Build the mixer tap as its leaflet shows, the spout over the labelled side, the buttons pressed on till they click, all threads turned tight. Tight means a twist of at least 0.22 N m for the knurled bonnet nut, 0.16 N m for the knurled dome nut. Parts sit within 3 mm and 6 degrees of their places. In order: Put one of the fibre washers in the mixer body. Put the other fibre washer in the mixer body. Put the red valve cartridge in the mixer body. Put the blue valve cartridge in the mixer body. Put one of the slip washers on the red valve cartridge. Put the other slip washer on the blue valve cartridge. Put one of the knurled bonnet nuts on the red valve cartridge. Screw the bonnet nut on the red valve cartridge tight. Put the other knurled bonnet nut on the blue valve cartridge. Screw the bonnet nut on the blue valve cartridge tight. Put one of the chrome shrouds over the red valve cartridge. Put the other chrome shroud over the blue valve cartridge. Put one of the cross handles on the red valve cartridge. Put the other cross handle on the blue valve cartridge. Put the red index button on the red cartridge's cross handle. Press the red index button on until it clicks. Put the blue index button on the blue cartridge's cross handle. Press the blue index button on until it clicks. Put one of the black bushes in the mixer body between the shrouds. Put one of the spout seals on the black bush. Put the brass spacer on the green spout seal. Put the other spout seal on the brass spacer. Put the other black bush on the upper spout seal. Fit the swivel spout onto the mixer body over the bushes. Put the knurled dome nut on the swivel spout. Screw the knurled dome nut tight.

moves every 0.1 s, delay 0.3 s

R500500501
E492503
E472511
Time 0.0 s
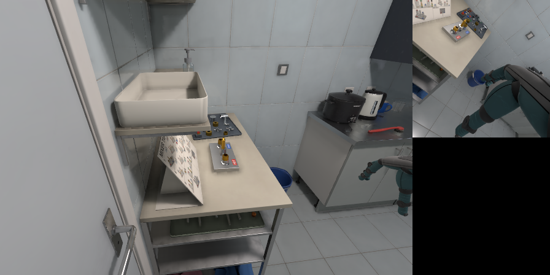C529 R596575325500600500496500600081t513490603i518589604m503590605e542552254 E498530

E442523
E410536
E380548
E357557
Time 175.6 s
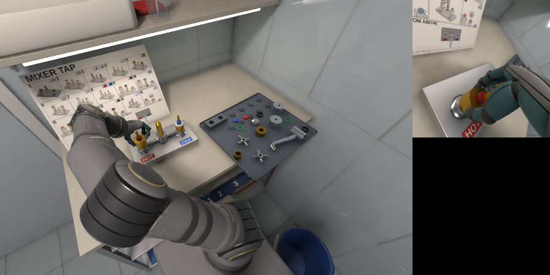C549 R439627358499600500562500579034t513514604i521560605m506562605e472559276 E466550

Rt500499500i500501500m500501500
Rt500499500i500501500m501501500
Rt500498500i500502500m500502500
Rt501498500i500502500m500502500
Rt501495500i500507500m500506500
Rt500494500i500509500m500507500
Rt500496500i499507500
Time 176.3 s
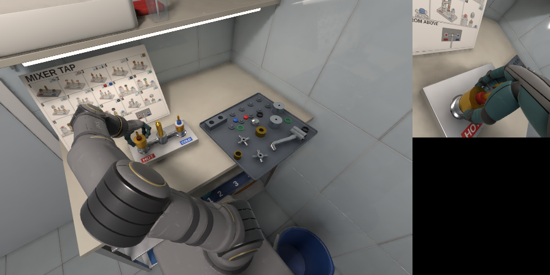C549 R439627358499600500562500579040t513511604i521563605m506565605e472559276 E466550

hold
hold
Rt500501500
hold
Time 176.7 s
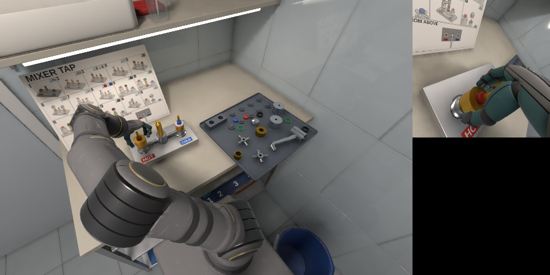C549 R439627358499600501562500579052t513507604i520571605m506572605e472559276 E466550

hold
R501500501500498500500
R501500501499492499500
R501500501499481499500
R501499501499462499500
R501499501500445500500
R501500500500433500500
R500501499500431500500
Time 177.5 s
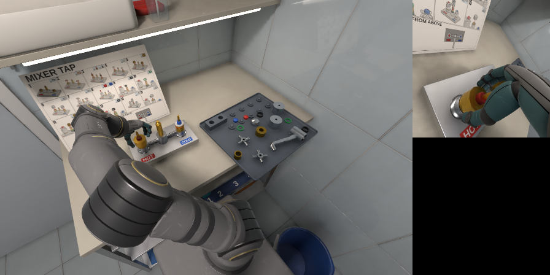C549 R439627358500600500552500586052t513507604i520571605m506572605e477556276 E466550

R500501499500440500500
R500498500500454501500
R500492501500473501500
R500484501500487500500
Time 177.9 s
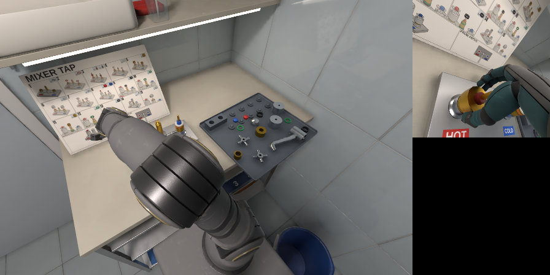C549 R439627358501600500482501598052t513507604i520571605m506572605e497547282 E466550

R501474501497495498500
R504465503494499495500
R511458505490499491500
R520456507487499489500
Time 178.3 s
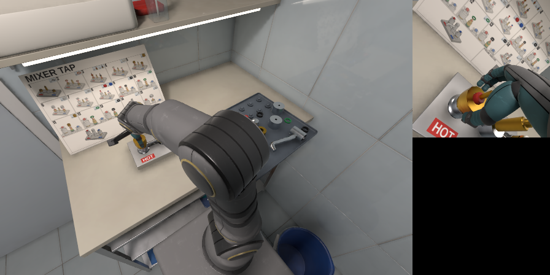C549 R439624358501600500452500588052t513507604i520571605m506572605e505545285 E466550

R534460509484497489500
R546467511482497490500
R557477514480496492500
R564485516479497494500
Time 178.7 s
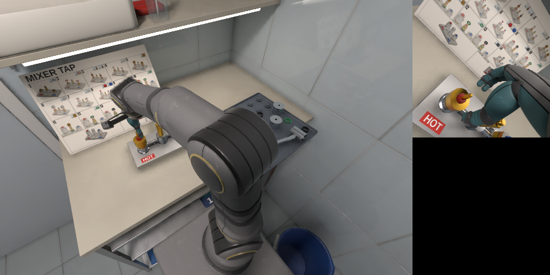C549 R443611359510599489451515586052t513507604i520571605m506572605e505545286 E466550

R568494517479497497500
R570500517481498501500
R571505517483498504500
R571508516486499507500
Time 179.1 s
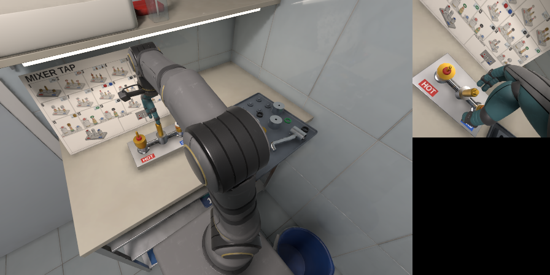C549 R462603363519593468451537579052t513507604i520571605m506572605e501546289 E466550

R571511516490499510500e494509528
R571514515495500512500e500509529
R571516515500500513500
R571517514504500513500
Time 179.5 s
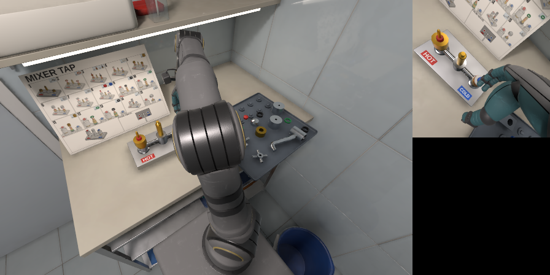C549 R485604367516586451447549569052t513507604i520571605m506572605e498549297 E466550

R570519513509499512500
R569520512513499510500
R568522511517498508500
R567524511519498506500
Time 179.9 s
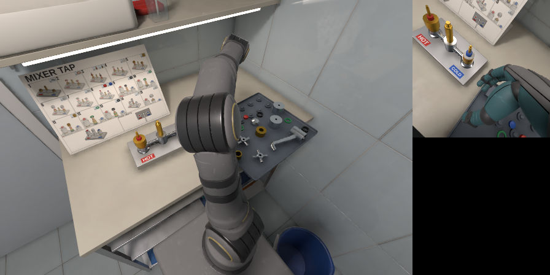C549 R508609372502587451440541569052t513507604i520571605m506572605e501551306 E466550

R566526510521497503500
R563527510522497500500e520509519
R557528509521497498500
R550528508520497496500
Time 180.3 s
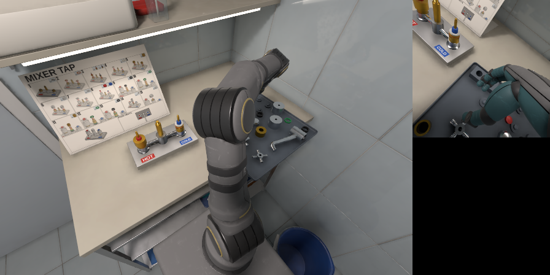C549 R530617376494595468435521573052t513507604i520571605m506572605e508553312 E466550

R539527506517498495500
R527524504513498495500
R515520502508499497500
R507516501504499498500
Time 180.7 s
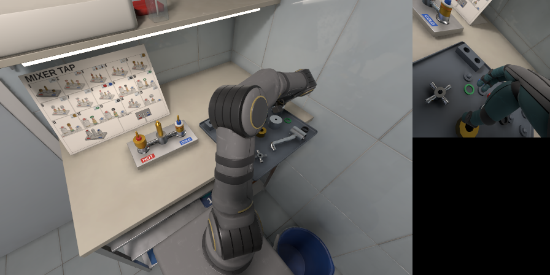C549 R549626380497600491433505574052t513507604i520571605m506572605e514557318 E466550

R502510500
R500505500
hold
hold
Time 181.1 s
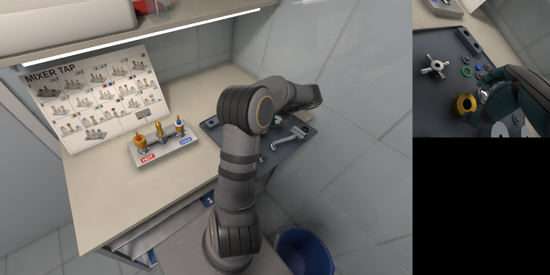C549 R554633381500600500432500573052t513507604i520571605m506572605e516558319 E466550

hold
hold
hold
R499500501
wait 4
R500502500
